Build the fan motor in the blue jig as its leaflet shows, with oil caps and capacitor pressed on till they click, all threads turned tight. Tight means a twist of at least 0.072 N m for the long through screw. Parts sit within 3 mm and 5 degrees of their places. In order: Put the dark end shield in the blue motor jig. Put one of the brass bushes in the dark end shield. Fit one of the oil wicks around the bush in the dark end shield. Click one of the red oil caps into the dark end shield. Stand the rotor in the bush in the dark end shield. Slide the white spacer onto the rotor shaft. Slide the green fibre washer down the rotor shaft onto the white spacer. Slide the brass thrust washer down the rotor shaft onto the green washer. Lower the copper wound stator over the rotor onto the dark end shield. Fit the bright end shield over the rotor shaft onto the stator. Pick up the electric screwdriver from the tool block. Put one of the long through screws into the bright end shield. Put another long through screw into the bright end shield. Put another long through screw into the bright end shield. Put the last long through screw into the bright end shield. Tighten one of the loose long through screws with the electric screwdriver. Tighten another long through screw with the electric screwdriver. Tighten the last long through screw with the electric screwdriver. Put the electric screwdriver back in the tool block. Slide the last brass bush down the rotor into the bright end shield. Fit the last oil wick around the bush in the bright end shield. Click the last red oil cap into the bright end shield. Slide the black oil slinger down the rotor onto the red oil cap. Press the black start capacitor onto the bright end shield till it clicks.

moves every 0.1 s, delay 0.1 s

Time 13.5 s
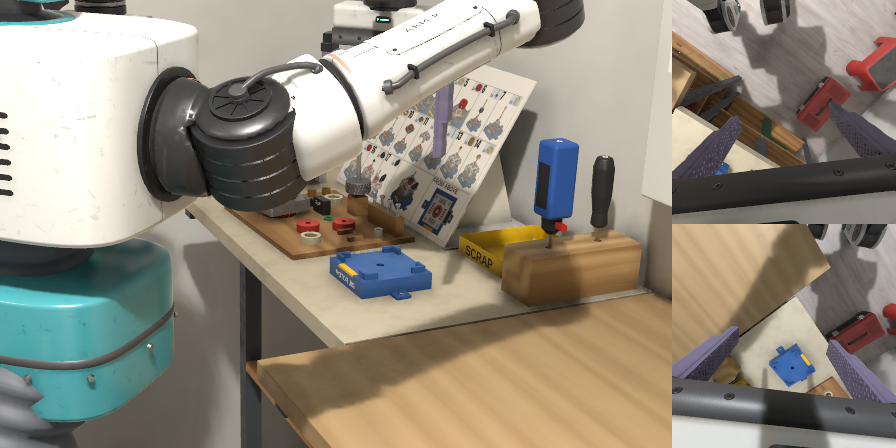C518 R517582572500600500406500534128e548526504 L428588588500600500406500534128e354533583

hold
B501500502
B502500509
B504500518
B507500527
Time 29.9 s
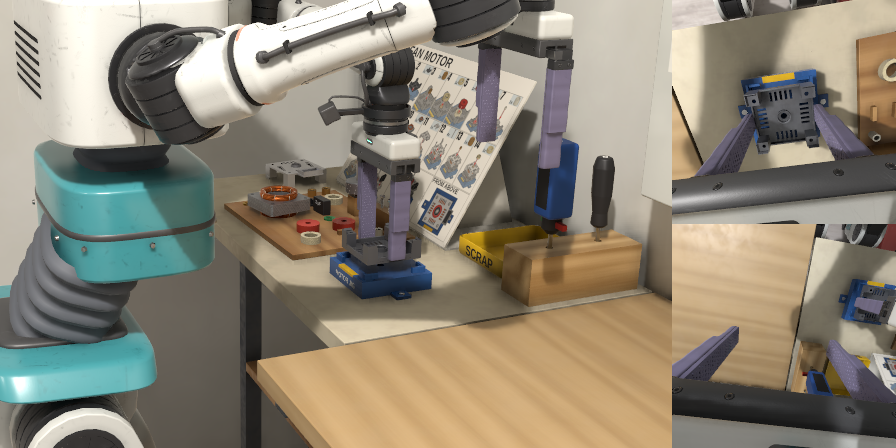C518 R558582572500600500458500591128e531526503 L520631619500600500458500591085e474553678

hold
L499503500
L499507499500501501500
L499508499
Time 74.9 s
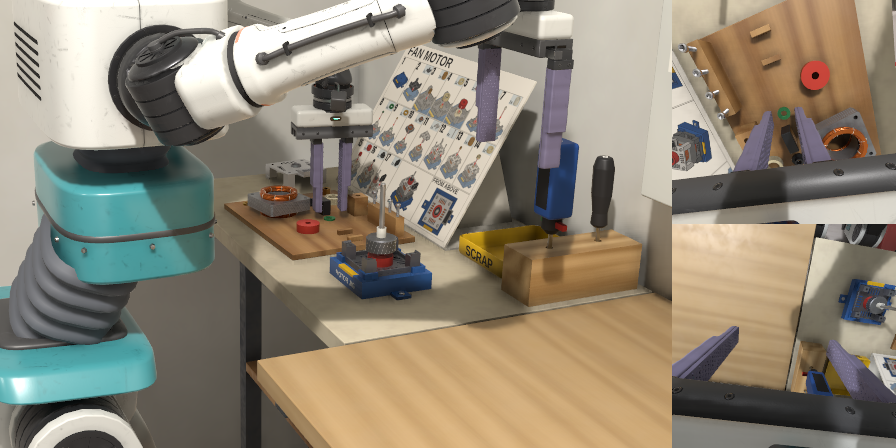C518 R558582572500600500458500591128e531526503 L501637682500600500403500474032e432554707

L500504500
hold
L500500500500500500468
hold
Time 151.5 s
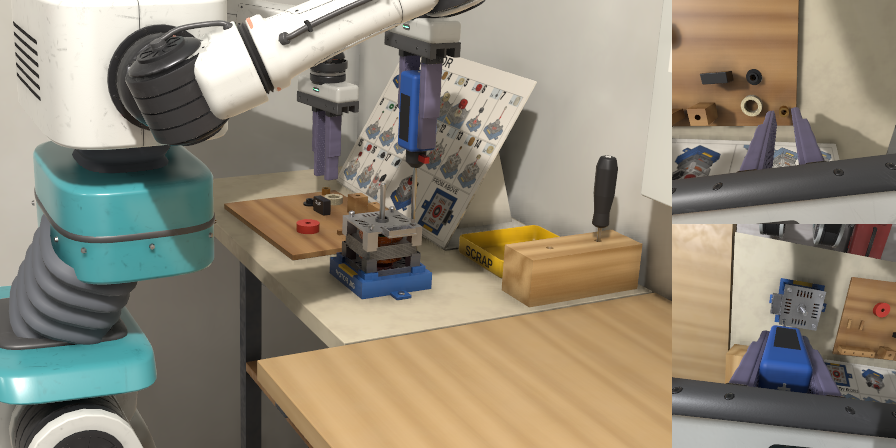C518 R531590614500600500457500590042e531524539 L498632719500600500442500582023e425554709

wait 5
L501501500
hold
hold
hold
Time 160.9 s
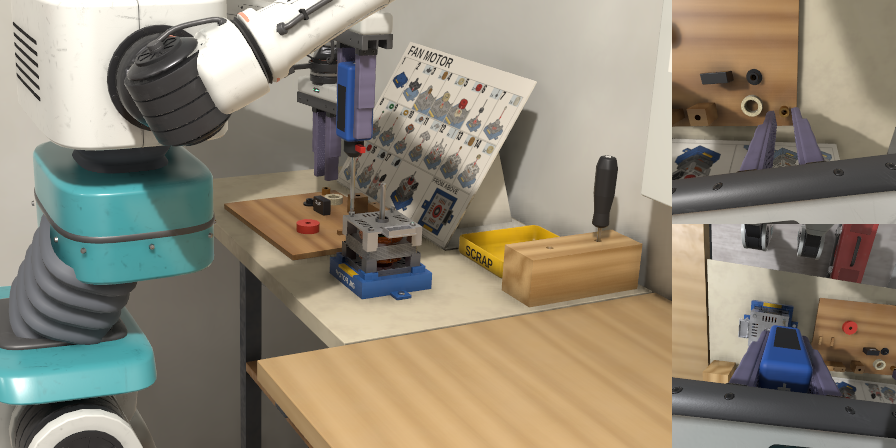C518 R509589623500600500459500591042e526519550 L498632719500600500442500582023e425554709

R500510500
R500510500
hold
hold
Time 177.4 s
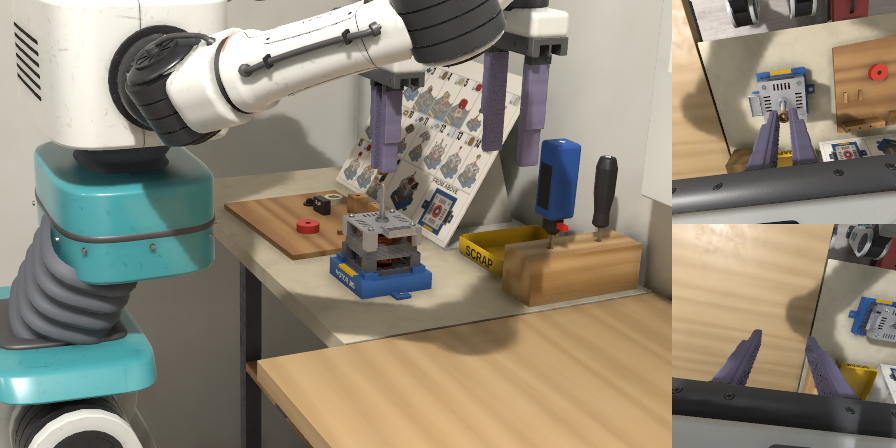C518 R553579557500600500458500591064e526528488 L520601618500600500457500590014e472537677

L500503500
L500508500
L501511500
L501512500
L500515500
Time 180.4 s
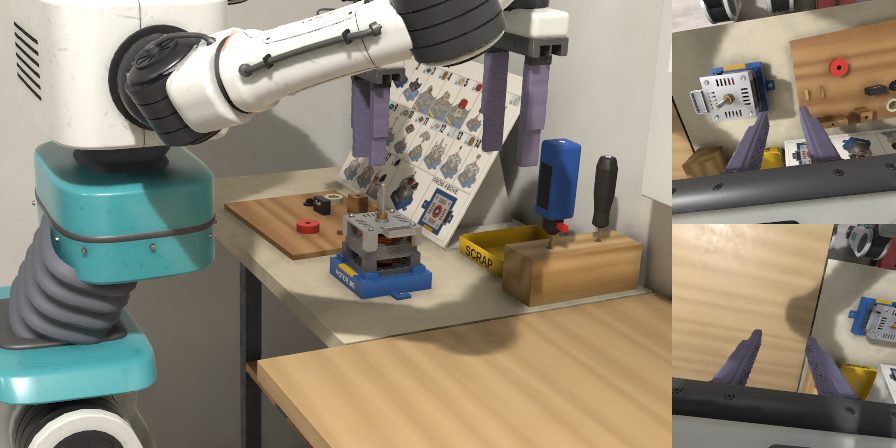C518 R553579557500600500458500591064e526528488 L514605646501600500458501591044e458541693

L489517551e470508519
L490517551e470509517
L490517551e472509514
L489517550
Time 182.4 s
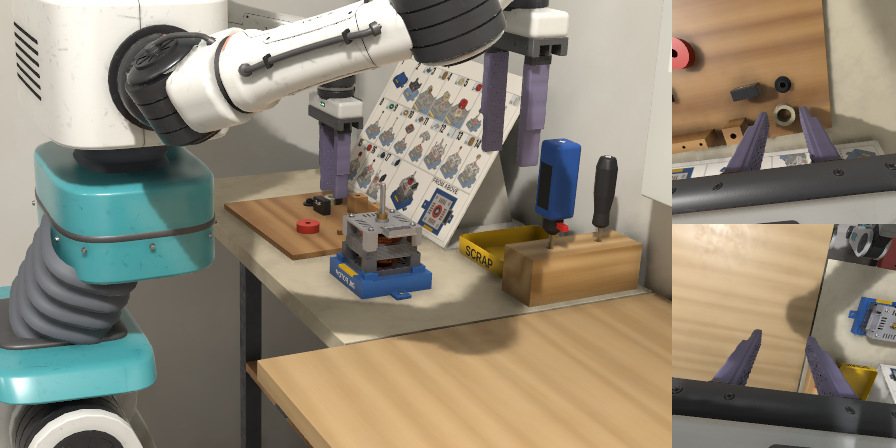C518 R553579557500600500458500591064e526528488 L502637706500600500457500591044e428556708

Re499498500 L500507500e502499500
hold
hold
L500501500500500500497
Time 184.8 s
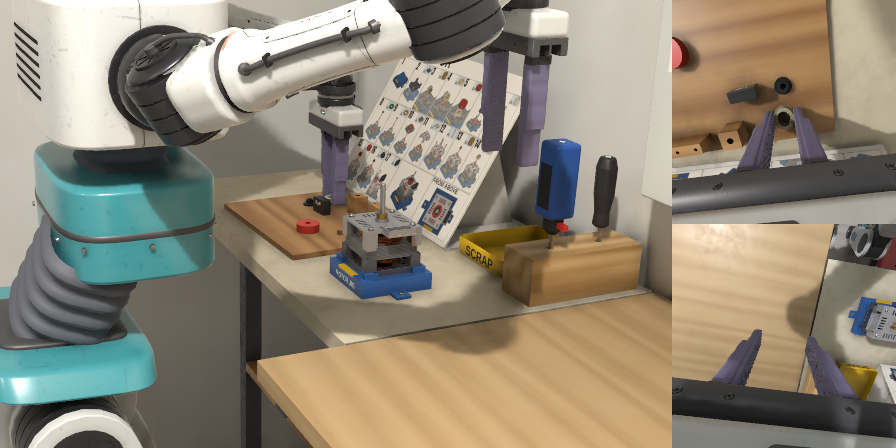C518 R553579557500600500458500591064e526527488 L502640706500600500457500591028e428557708

L501477496500500500497
L503466487
L505461477
L507466465
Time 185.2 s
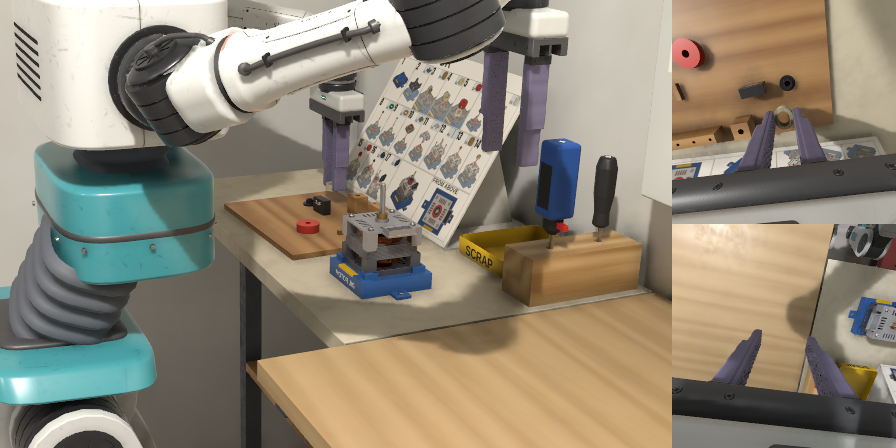C518 R553579557500600500458500591064e526527488 L503631704501600500457500591026e428554708

L509474455
L510481451
L511484450e524490492
L511485449e526488490
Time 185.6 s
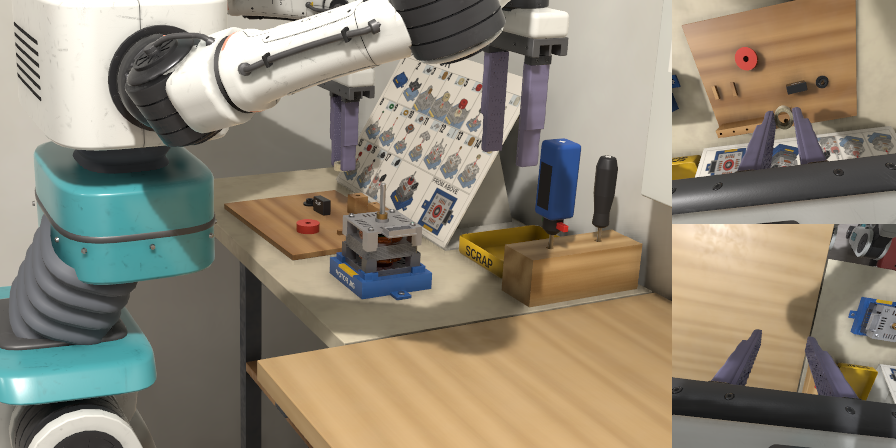C518 R553579557500600500458500591064e526527488 L506619688501600500457500591026e434550707

L511485449e528490488
L510485449e529492486
L510484449e529490484
L511484449e530489481
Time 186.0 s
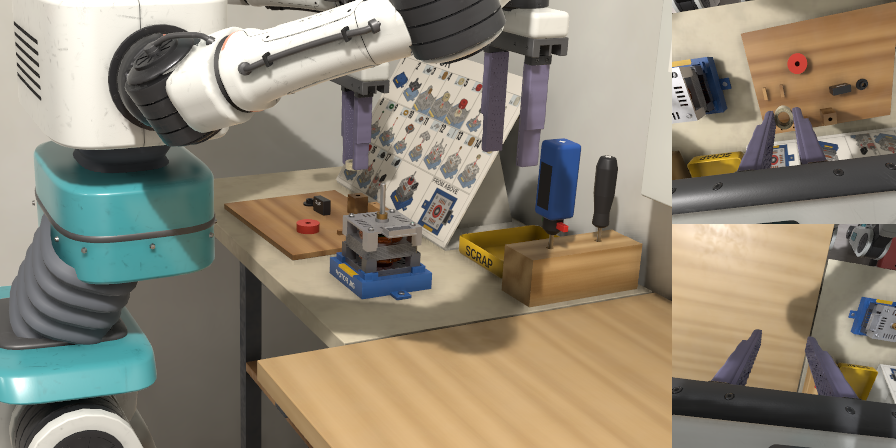C518 R553579557500600500458500591064e526527488 L511612663500600501457500590026e446545701

L511485449e532489477
L511485449e531489475
L510485449
L510485450
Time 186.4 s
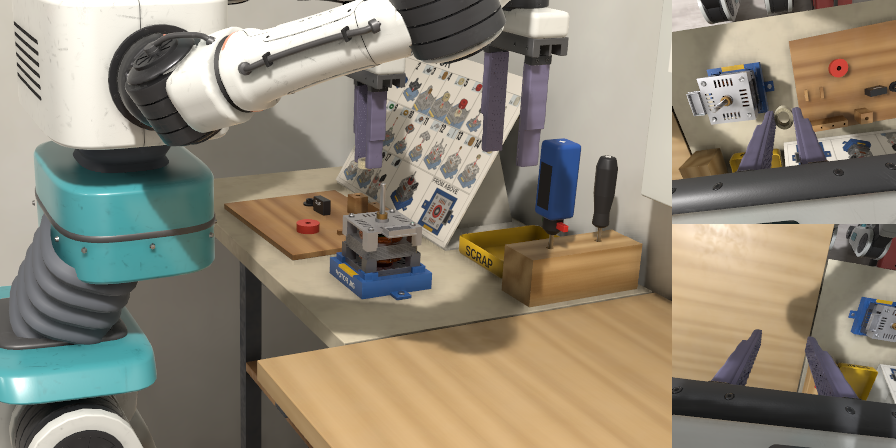C518 R553579557500600500458500591064e526527488 L515606643500600501457499591026e460540691

L510487453
L508497465
L504506479
L502507491
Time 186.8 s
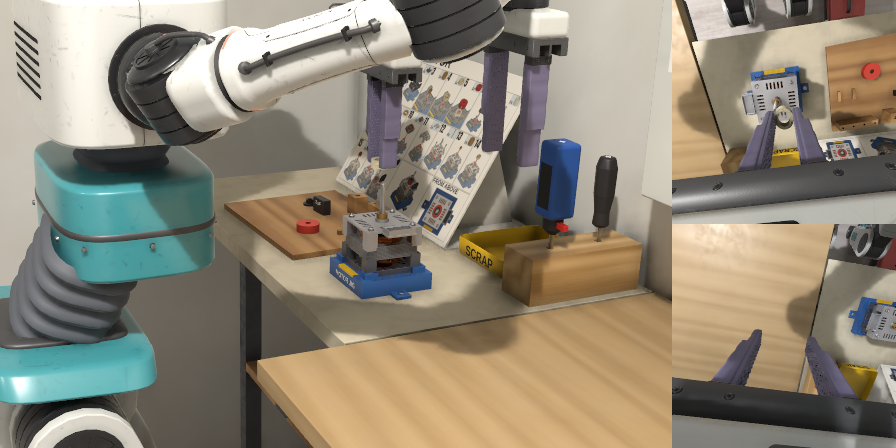C518 R553579556500600500458500591064e526527488 L519600620500600501457499591026e472537678

hold
hold
hold
L500509501
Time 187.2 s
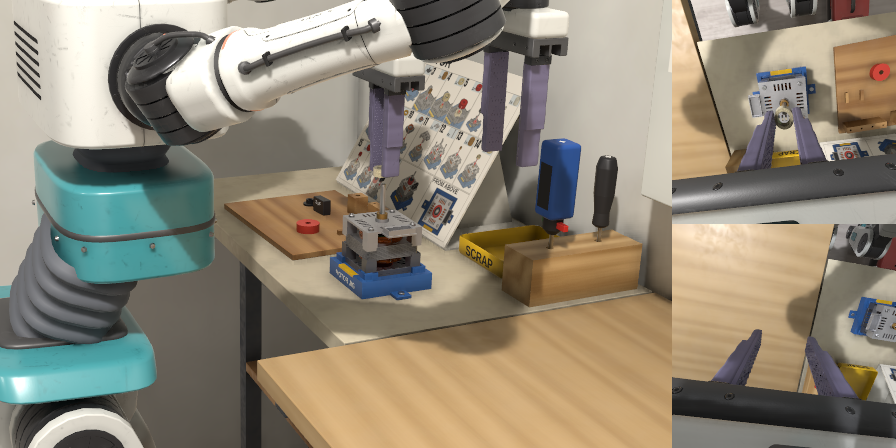C518 R553579557500600500458500591064e526527488 L520602618500600500457500590026e473537677

L500518501
L500525501
L500527500
L500523500
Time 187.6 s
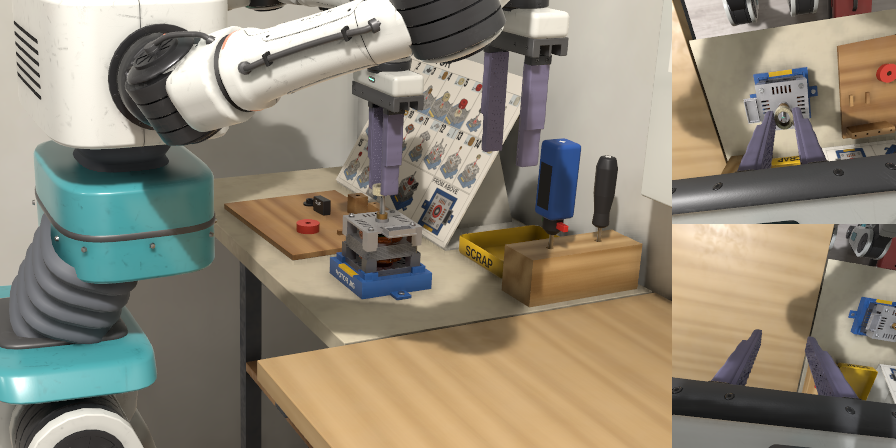C518 R553579557500600500458500591064e526527488 L520610619500600500457500591026e473541678

L500517500
L500512500
L500509500
L500505500
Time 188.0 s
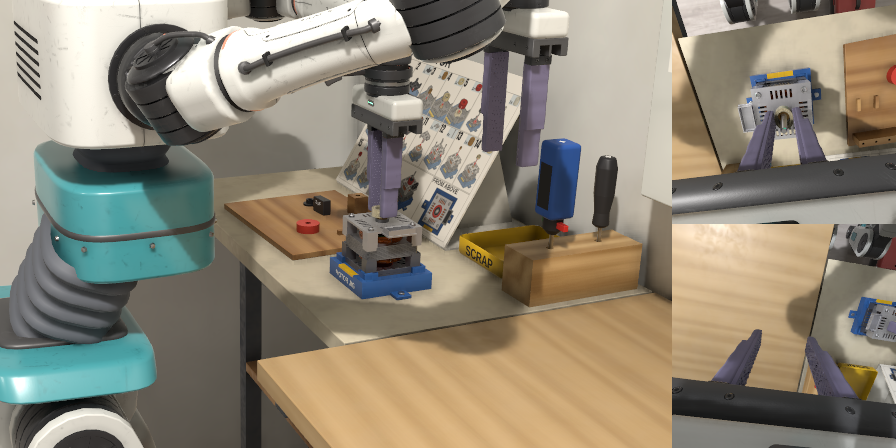C518 R553579557500600500458500591064e526527488 L520617618500600500457500591026e474545678

hold
hold
L500501500500500500515
hold
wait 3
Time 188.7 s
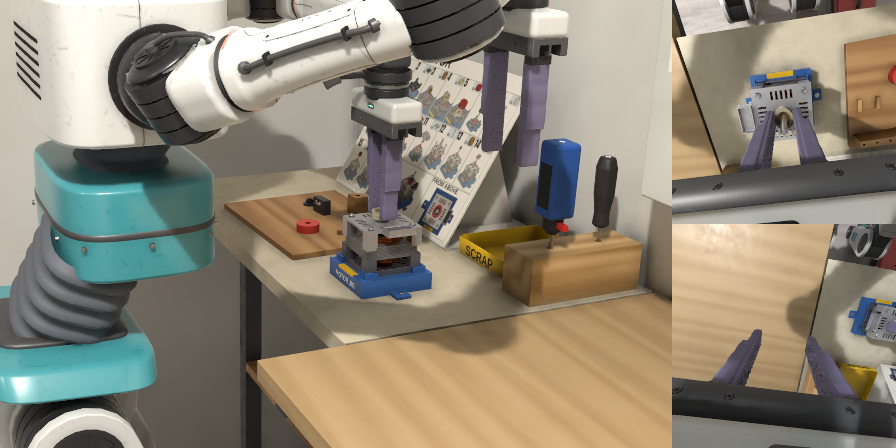C518 R553579557500600500458500591064e526527488 L520618618500600500457500590036e474546678

hold
L500500500
hold
hold
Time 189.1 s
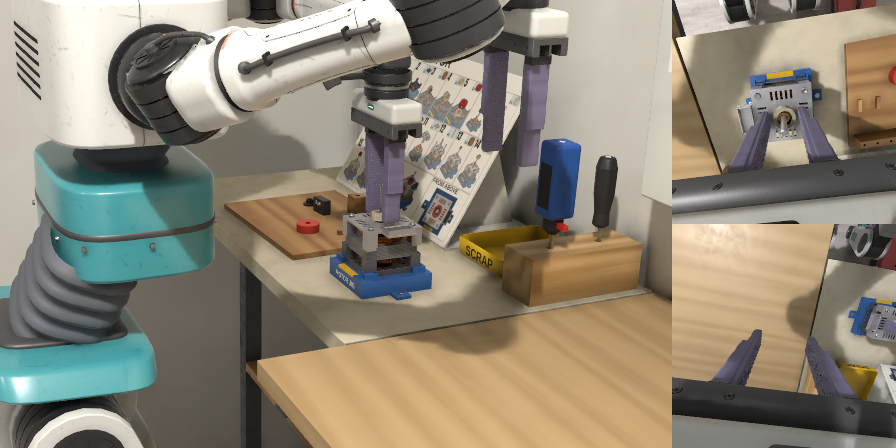C518 R553579557500600500458500591064e526527488 L520618618500600500457500591041e474546678

L500491500e500492498
L500480500
L500467500
L499460502
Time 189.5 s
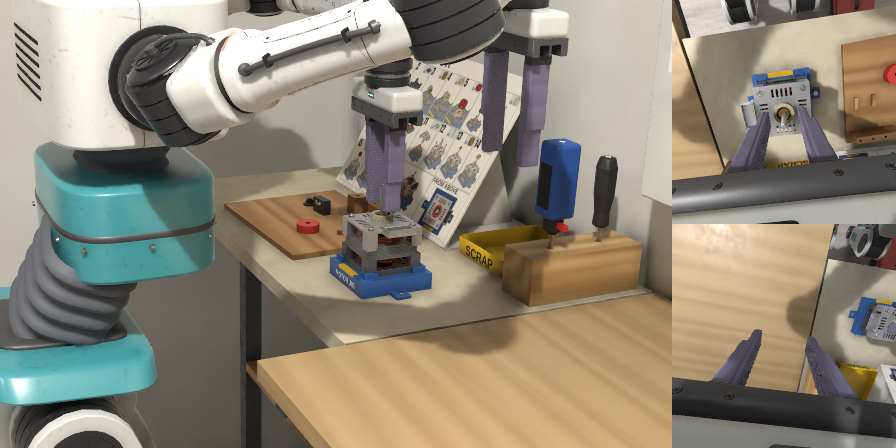C518 R553579556500600500458500591064e526528488 L520612618500600500457500591041e473543678

L494467511
L488482521500500501509
L483503529
L480520534
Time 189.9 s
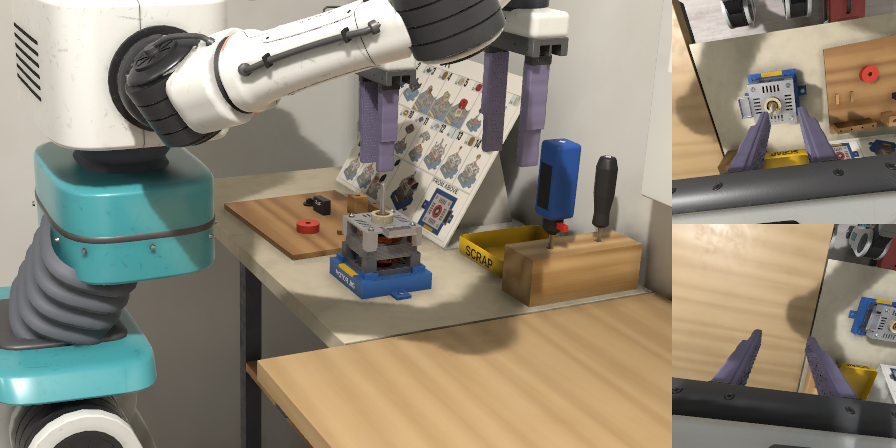C518 R553579557500600500458500591064e526527488 L516601625500600500458500591041e469537681

L478527536
L479527536e469511528
L479528536
L479527536
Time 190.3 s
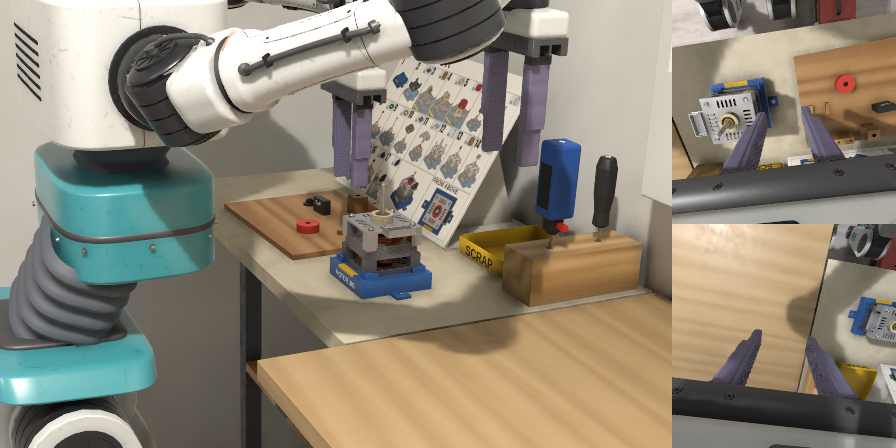C518 R553579557500600500458500591064e526528488 L508611639500600500458500591050e457542694

L479527536
L479527535
L480526535
L481524533
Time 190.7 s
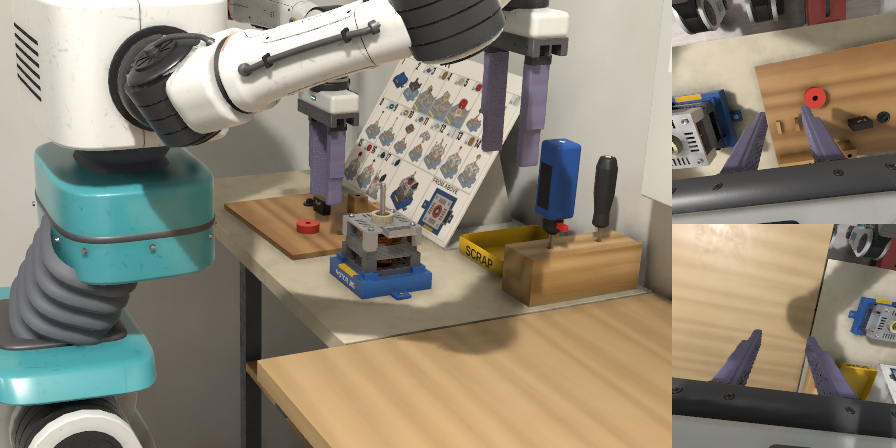C518 R553579557500600500458500591064e526528488 L498624656500600500458500591050e442549704

L485519526
L490513518
L495507509
hold
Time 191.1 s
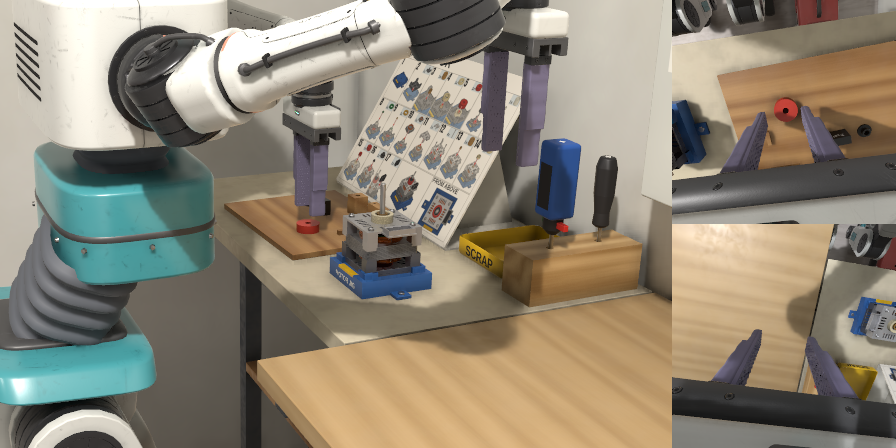C518 R553579557500600500458500591064e526528488 L492632667500600500458500591050e430553708

hold
hold
L500509500
L500517500
L499518500
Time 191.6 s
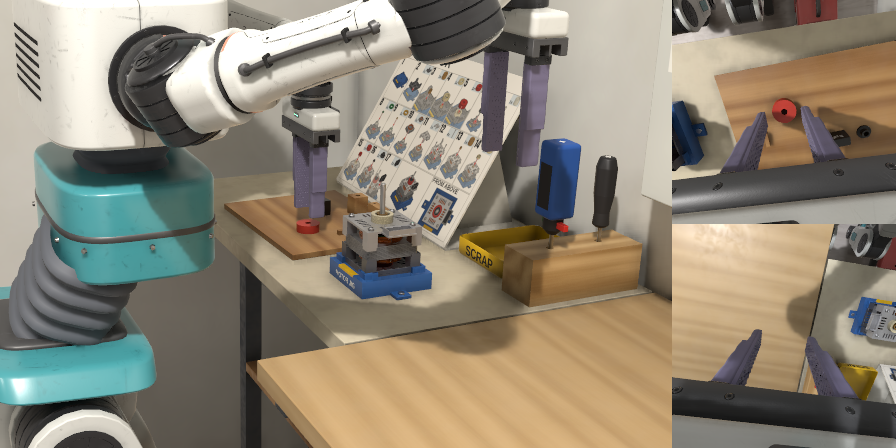C518 R553579556500600500458500591064e526527488 L492634667500600500458500591050e430554708

L500513501
L500507500
Le501496500
hold
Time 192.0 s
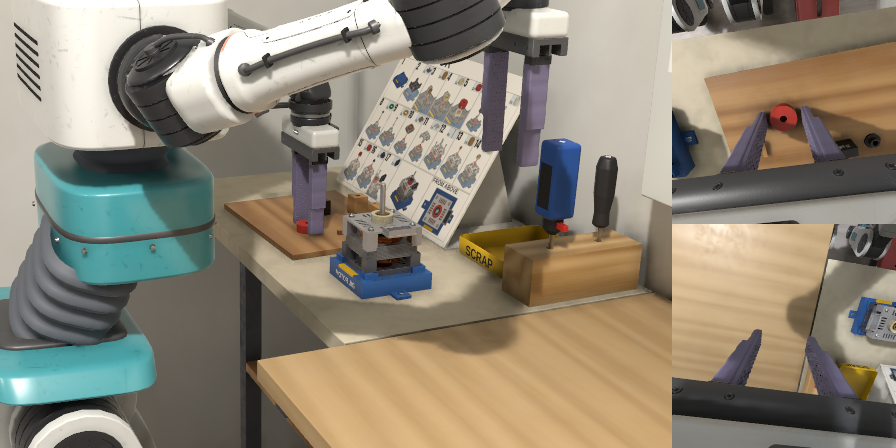C518 R553579557500600500458500591064e526527488 L492639667500600500457500591050e431557708

L500500500500500499460
L500501500500500500460
L500500500500500500460
hold
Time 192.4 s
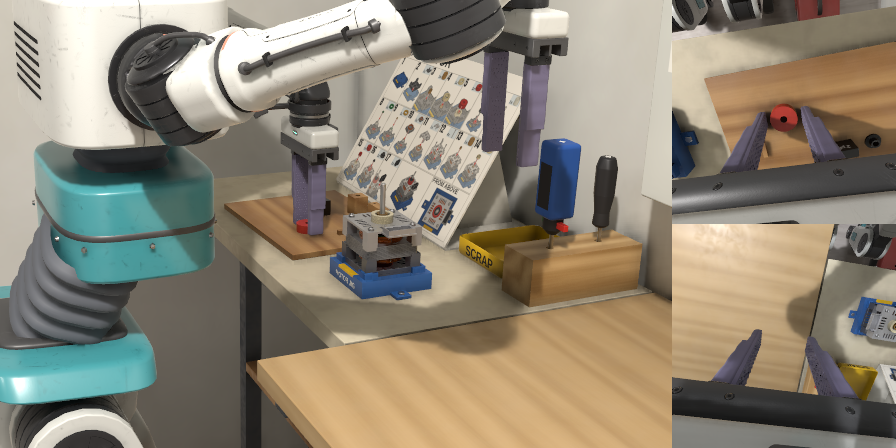C518 R553579557500600500458500591064e526527488 L492640667500600500457500591050e431556708

hold
L500500500500500500490
L500500500500500500490
L500500500500500500490
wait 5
L501491500
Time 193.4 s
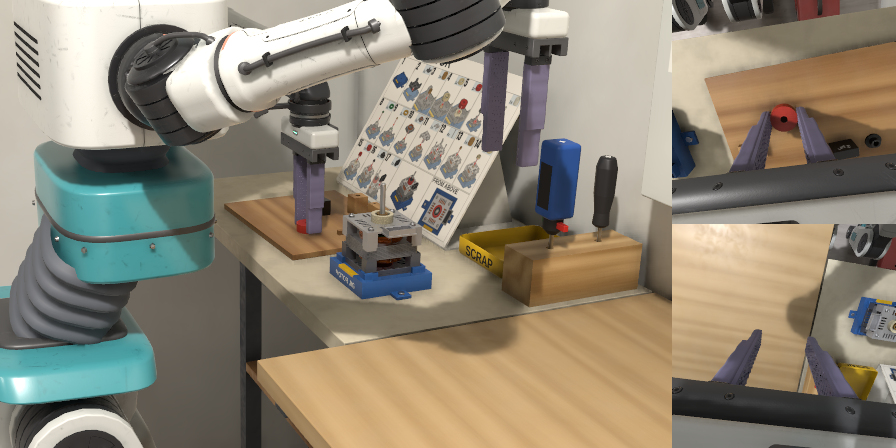C518 R553579557500600500458500591064e526527488 L492640667500600500458500591037e431556708

L502481497
L507473487
L513470477
L518471469
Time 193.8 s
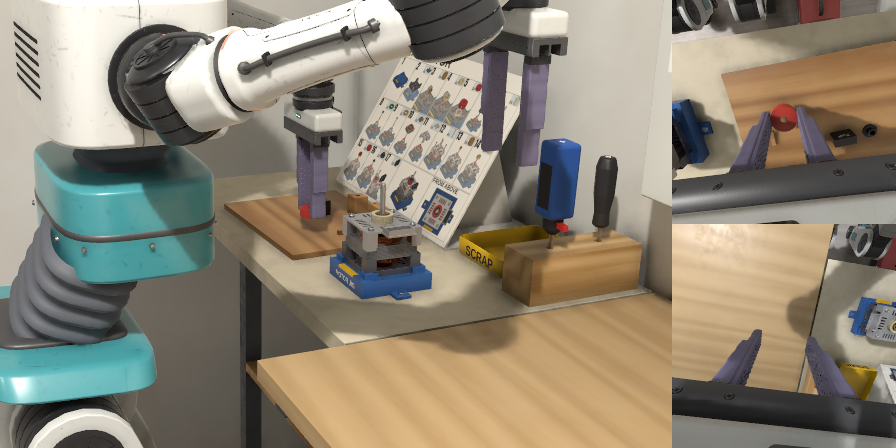C518 R553579557500600500458500591064e526527488 L493632665501600500457500590037e432553707

L520473465
L521474464
L521474464
L521475464e533483478
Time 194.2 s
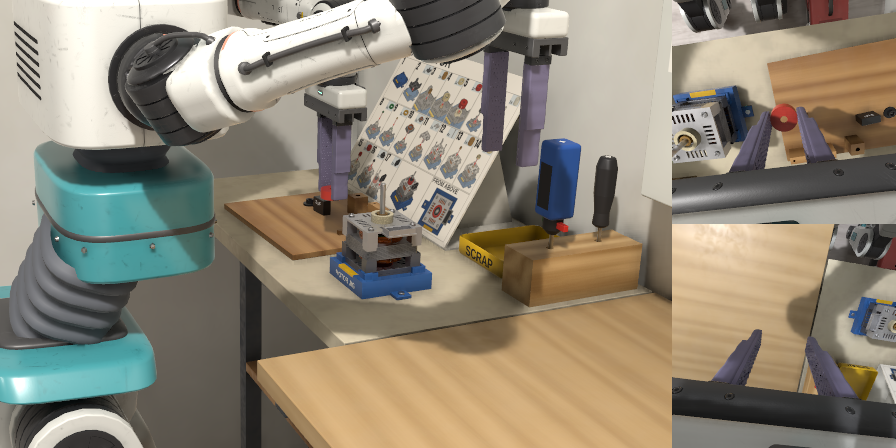C518 R553579557500600500458500591064e526527488 L503618648500600500458500591037e447548701

L521475464
L521474464
L521474464
L521476465
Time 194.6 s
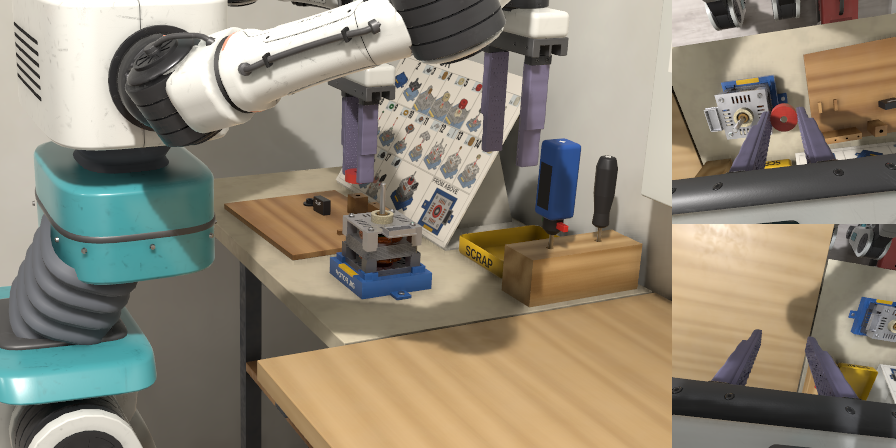C518 R553579557500600500458500591064e526527488 L511608634500600500457500591037e461541690

L520478467
L514490476
L508502486
L504506494
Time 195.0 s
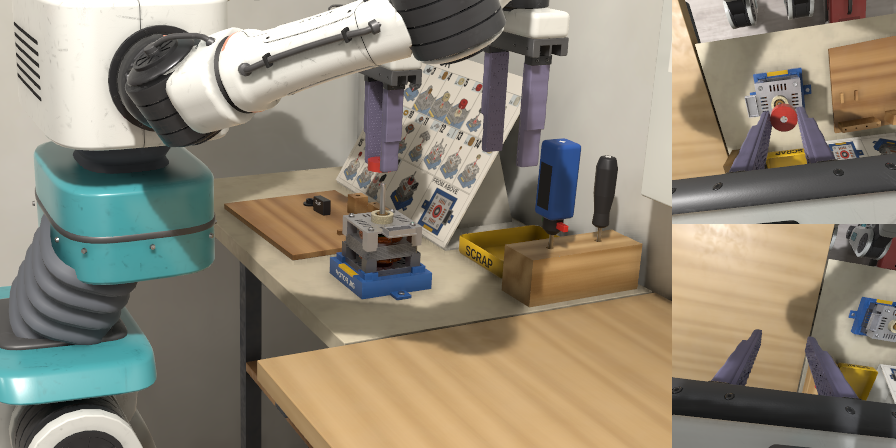C518 R553579556500600500458500591064e526527488 L519600620500600501458499591037e472537678

hold
hold
hold
L500506500
L500511500
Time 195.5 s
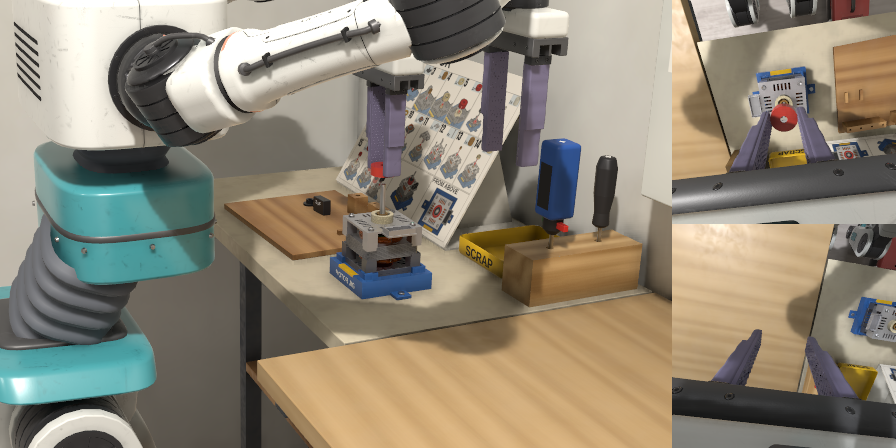C518 R553579557500600500458500591064e526527488 L520601618500600500458500591037e473537677

L500513500
L501514500
L500521500
L500527500
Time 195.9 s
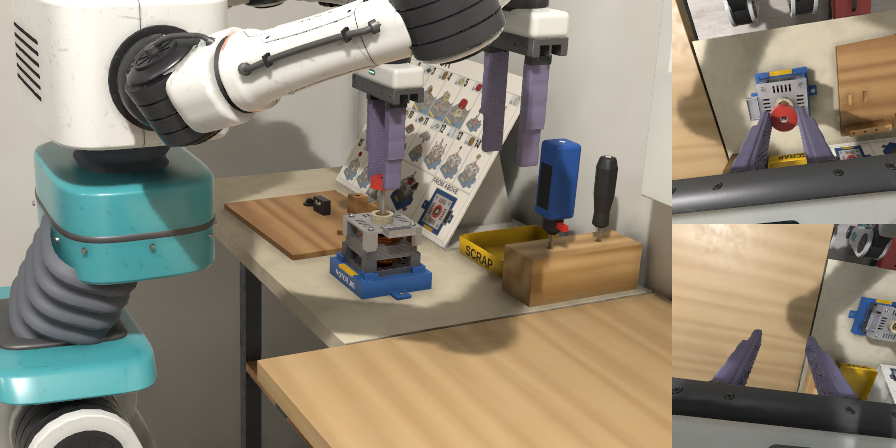C518 R553579557500600500458500591064e526527488 L520607618500600500458500591037e473540677

L501522500
L500514500
L500510500
L500510500
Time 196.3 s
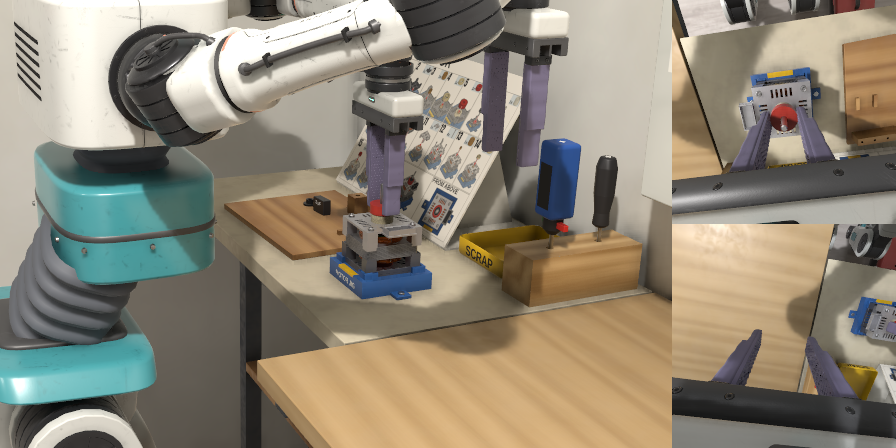C518 R553579557500600500458500591064e526527488 L520616618500600500458500591037e474545678

L500510500
L500509500
L500508500
hold
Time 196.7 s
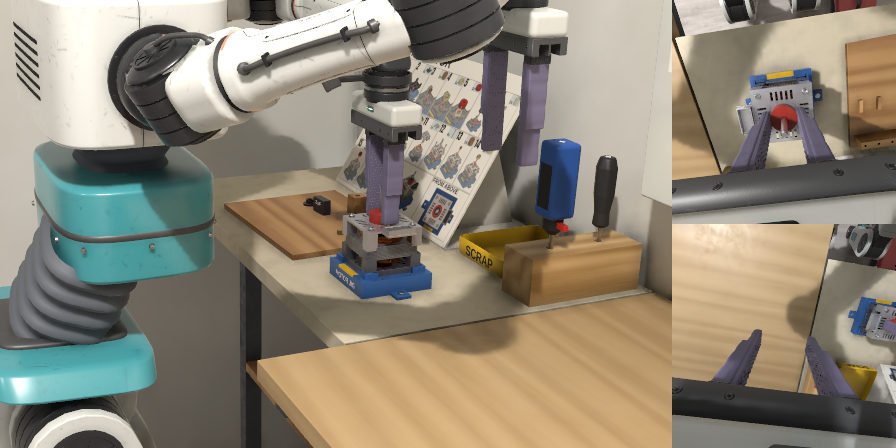C518 R553579557500600500458500591064e526527488 L520619618500600500458500591037e474546678

hold
hold
L500503500
L500499500
L500498500e500494499
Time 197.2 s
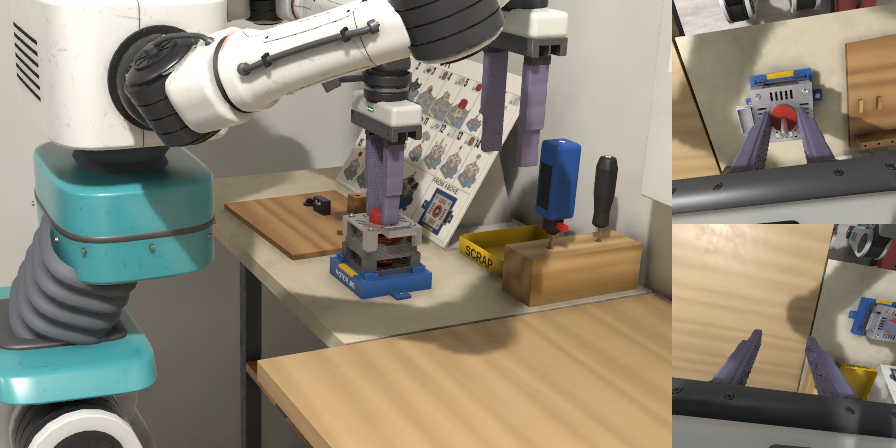C518 R553579556500600500458500591064e526527488 L520619618501600500458500591037e474546678

Le500495499
hold
hold
L500498500500500500510
L500498500500500500509
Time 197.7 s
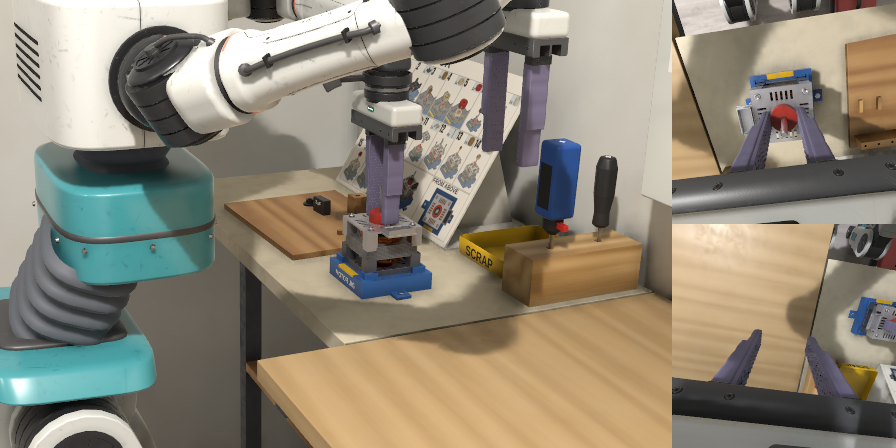C518 R553579557500600500458500591064e526527488 L520619618500600500457500591037e474545678

hold
hold
hold
hold
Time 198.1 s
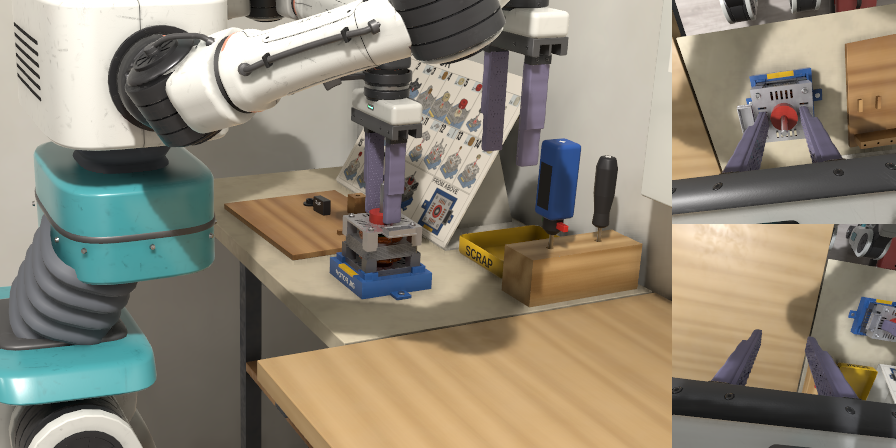C518 R553579557500600500458500591064e526527488 L520618618500600500457500591046e474545678

hold
L500500500
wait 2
L500490500
L500479500
L499466502
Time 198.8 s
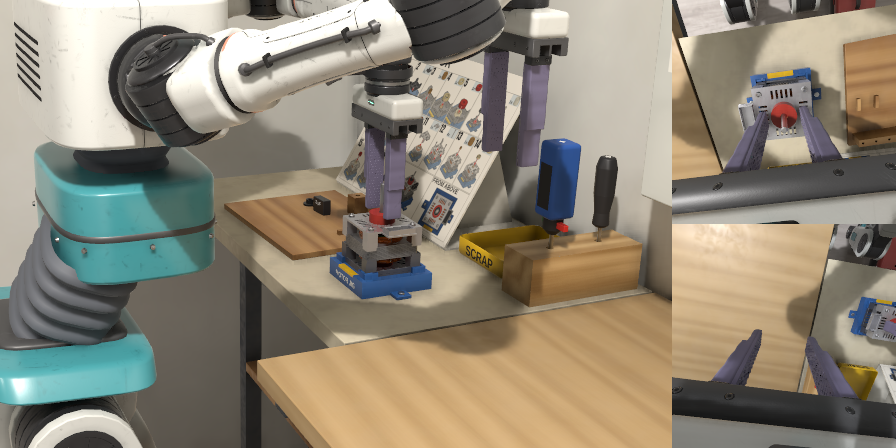C518 R553579557500600500458500591064e526527488 L520615618500600500458500591046e474544678

L498459506
L493468521
L488485536500500501476
L485502543
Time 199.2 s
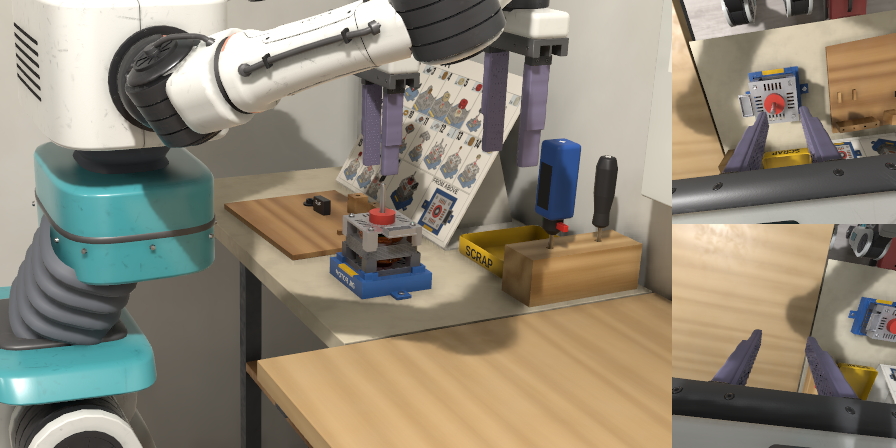C518 R553579556500600500458500591064e526527488 L518601625501600500458500591046e470538680

L484514545
L484519545
L485519545e467508526
L485519545
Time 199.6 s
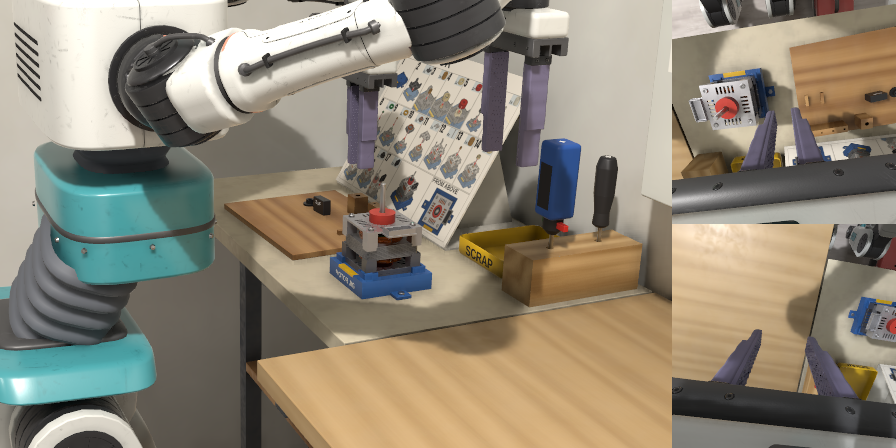C518 R553579557500600500458500591064e526528488 L511607645500600499458501591022e457542694

L485519545
L484519545
L485518545
L485519545
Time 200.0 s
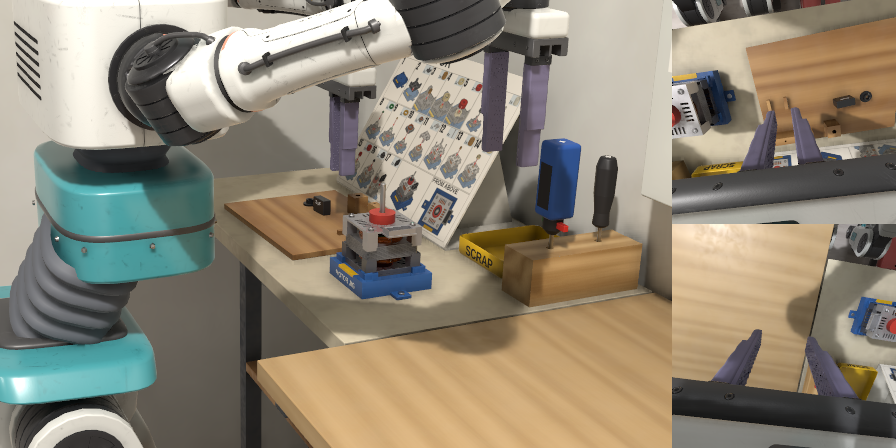C518 R553579557500600500458500591064e526527488 L504615665500600499458500591022e442546703

L484519545
L484519545
L485518545
L486518544
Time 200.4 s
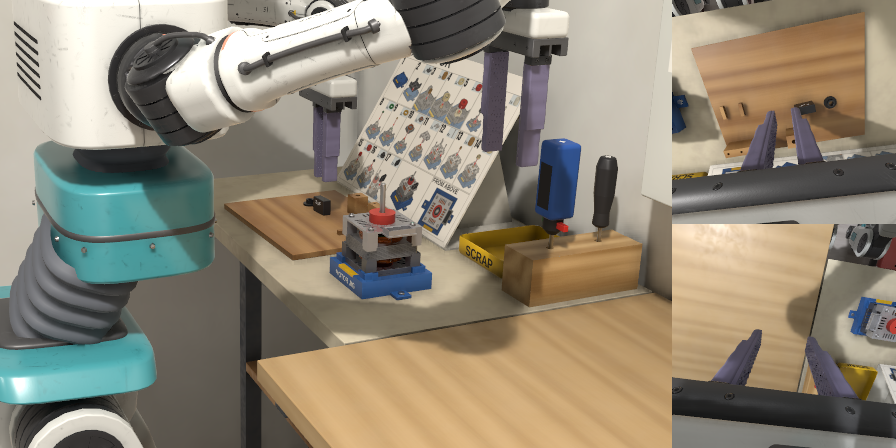C518 R553579557500600500458500591064e526527488 L498624685500600499458500591022e428551708

L486518542e477504503
L489514533e483502502
L492509523e490502501
L496505512e495499500
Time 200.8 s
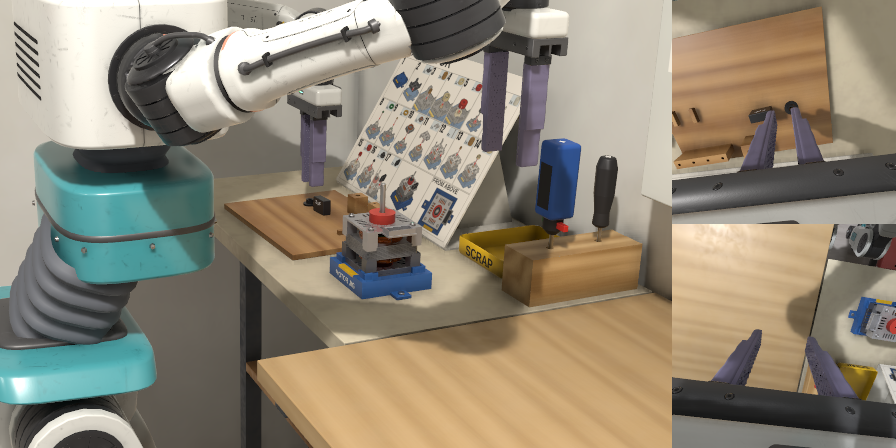C518 R553579557500600500458500591064e526527488 L493630700500600499458501591022e419554710

Le499498500
hold
hold
L500509499
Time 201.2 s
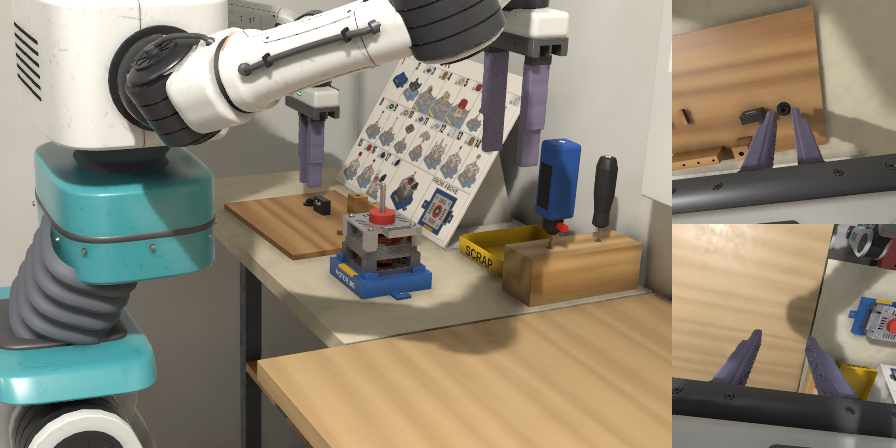C518 R553579556500600500458500591064e526527488 L492631703500600500458500591022e418553710

L501519499
L501520500
L500515500
L500507500
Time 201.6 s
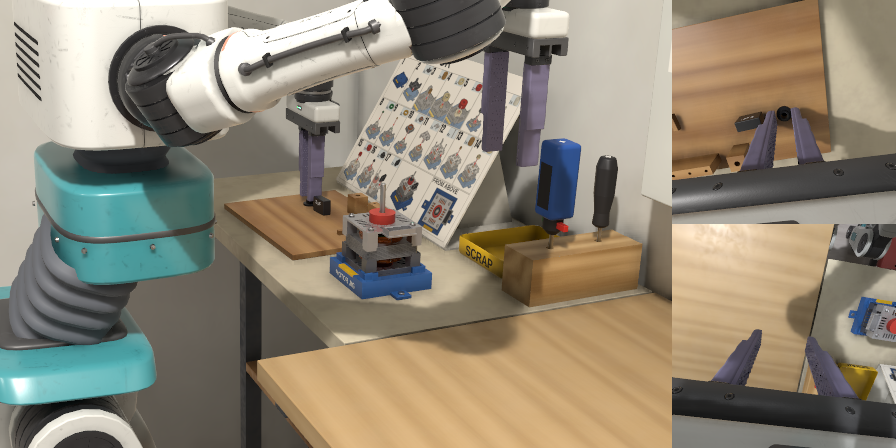C518 R553579557500600500458500591064e526527488 L492638703500600500458500591022e419555710

L500502500
hold
L500500500500500499478
hold
L500500500500500500500
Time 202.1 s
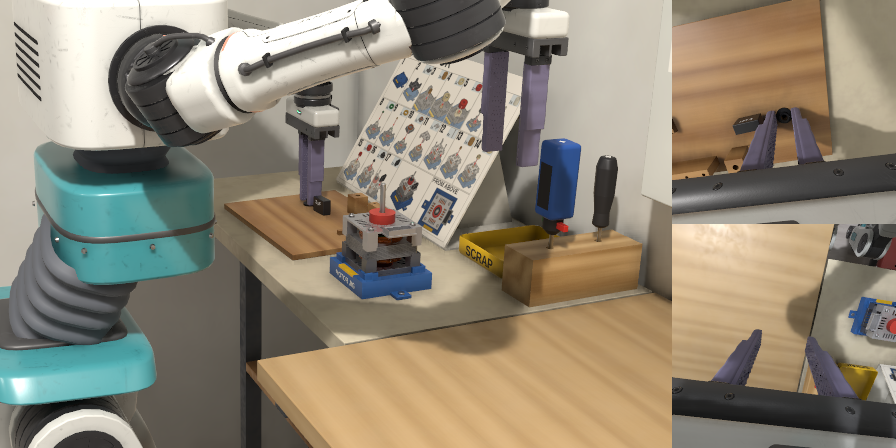C518 R553579557500600500458500591064e526527488 L492639703500600500458500591022e419556710

hold
hold
hold
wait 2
L501489499
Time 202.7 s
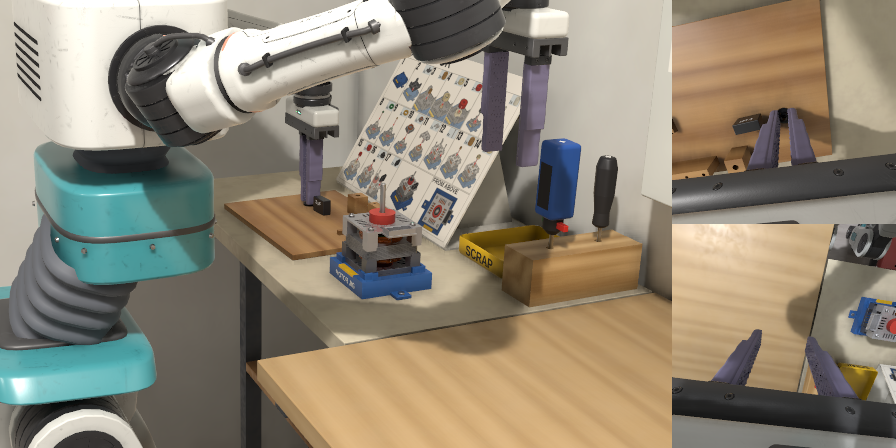C518 R553579557500600500458500591064e526527488 L492639703500600500458500591013e419556710

L501477496
L504467487
L508461478
L512466466
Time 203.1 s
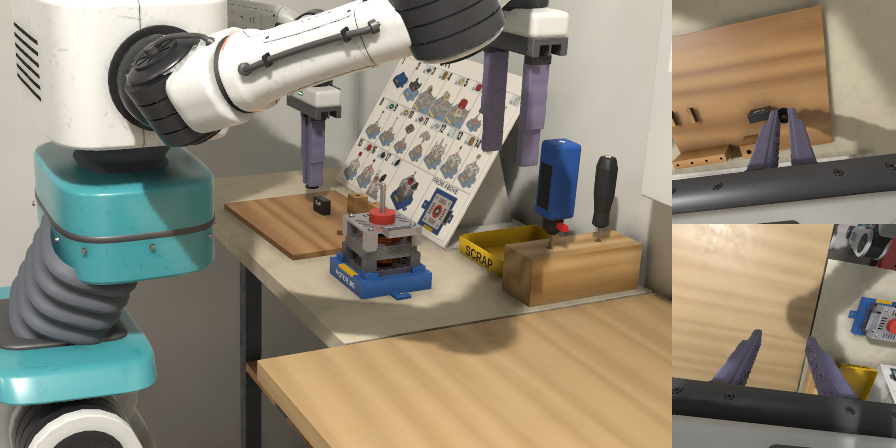C518 R553579557500600500458500591064e526527488 L493630700501600500457500591013e418554710

L514475458
L515481453
L516483451e532488492
L517484451
